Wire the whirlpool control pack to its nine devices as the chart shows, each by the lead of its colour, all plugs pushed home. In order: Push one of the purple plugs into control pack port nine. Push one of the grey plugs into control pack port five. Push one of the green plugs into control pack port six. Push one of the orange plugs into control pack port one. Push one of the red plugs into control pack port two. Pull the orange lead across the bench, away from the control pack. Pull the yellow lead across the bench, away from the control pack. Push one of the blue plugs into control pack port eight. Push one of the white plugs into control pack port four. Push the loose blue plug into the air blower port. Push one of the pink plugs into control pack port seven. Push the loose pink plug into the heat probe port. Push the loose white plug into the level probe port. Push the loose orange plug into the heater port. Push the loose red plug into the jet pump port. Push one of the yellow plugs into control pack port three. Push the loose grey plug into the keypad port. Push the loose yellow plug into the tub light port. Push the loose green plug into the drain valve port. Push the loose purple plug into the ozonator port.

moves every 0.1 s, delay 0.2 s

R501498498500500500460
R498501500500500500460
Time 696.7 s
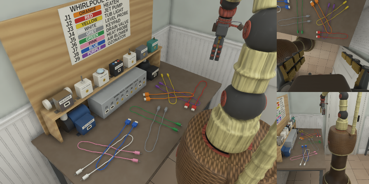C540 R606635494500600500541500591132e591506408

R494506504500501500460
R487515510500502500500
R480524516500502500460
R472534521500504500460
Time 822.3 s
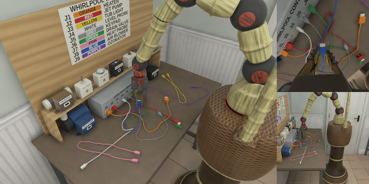C540 R503706479499600499600501503026e549544452

R523499556501490500500
R530501557501486500500
R534502555501483500500
R536503552501481500500
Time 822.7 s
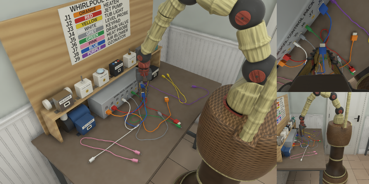C540 R512706501499600498598501518026e555546465

R538504550501480499500
R539505549501479499500
R538505549502478500500
R538505549502478500500
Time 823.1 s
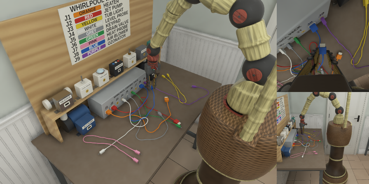C540 R528709522500600498589501545026e563549478

R537505549501479500500
R536504550501481500500
R534505549501483500500
R528504546501486499500
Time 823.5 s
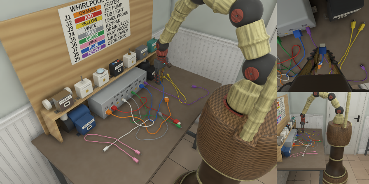C540 R541711539499600499575502566026e573554490

R519503543501490499500
R506504538502494499500
R495507532502497500500
R487512524501498500500
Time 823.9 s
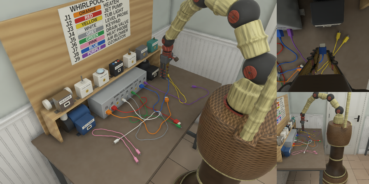C540 R549714560500600499563501577026e579562499

R486517517
R489516510
R493511505
R495503503
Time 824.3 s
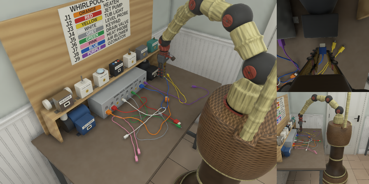C540 R545721566500600499562501578026e576572503

R496500501
R497497501
R498499500
hold
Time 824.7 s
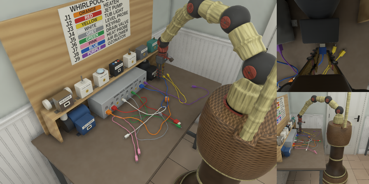C540 R543722568500600499563501578026e575574504

hold
hold
hold
hold
hold
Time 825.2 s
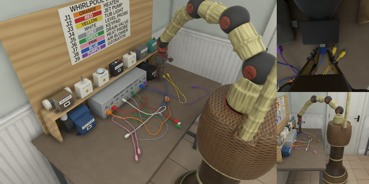C540 R542722568500600499563501578026e575574504

R500497497
hold
hold
hold
hold
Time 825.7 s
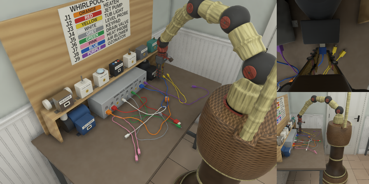C540 R542722567500600499563501578026e575574504

hold
R498498498501500500500
R496499498502500499500
R496499499
R496498501
R497497502
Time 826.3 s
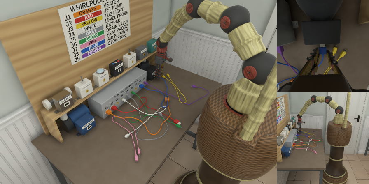C540 R541722567501600501563499578026e574574503

R497498502
R497498501
R496497501
R494497503
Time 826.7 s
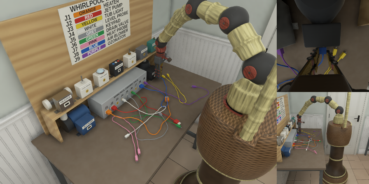C540 R540722569501600501563499578026e573575504

R493497504
R492497505
R492497505
R491496506
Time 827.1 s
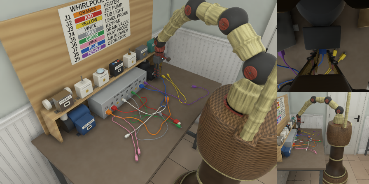C540 R539722570502600500563499578026e572577504

R490496507
R491496506
hold
R496498502
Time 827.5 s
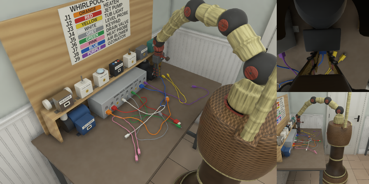C540 R538722570502600499562499578026e571579504

R499499500
R501499499
R502499498
hold
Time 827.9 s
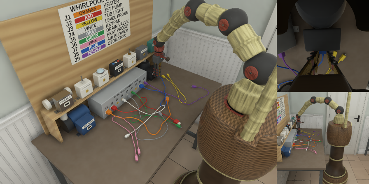C540 R538722570501600500562499578026e572577504

hold
R501499497500501500510
hold
hold
hold
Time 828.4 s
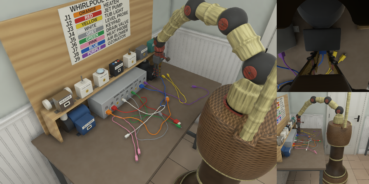C540 R538722570501600501563499578026e572577504

hold
hold
R500497499
R500490499
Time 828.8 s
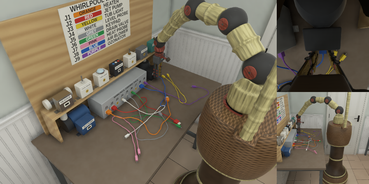C540 R538722570501600501563499578037e572577504

R501484497
R508482487501499500500
R517486474
R523491459500495500500
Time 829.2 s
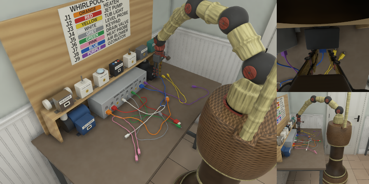C540 R540717567501600501562498578037e573572502

R523495449499491500500
R513498440499486500500
R500498437500481500500
R490498436500478499500
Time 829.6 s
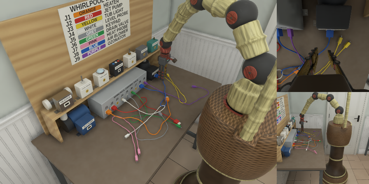C540 R547716549500600501553499585037e576559495

R484498437499476499500
R481498439499474500500
R481497441499473500500
R481497442499472500500
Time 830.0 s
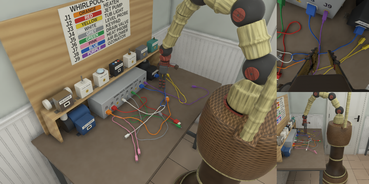C540 R540716521500600502517498599037e569552483

R481497443499471500500
R481498443499470500500
R481497444499470500500
R481498444499469500500
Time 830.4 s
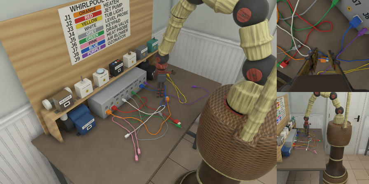C540 R532715497500600502475498597037e562548470

R481497444499469500500
R482498444498469500500
R482498444498470500500
R481497445499470500500
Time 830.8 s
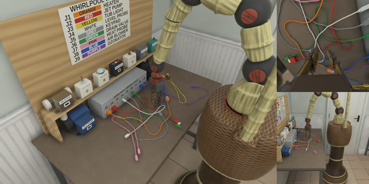C540 R524714477500600502441499581037e554546457

R481497444499470500500
R481497443499470500500
R481498443498471501500
R480497443498472501500
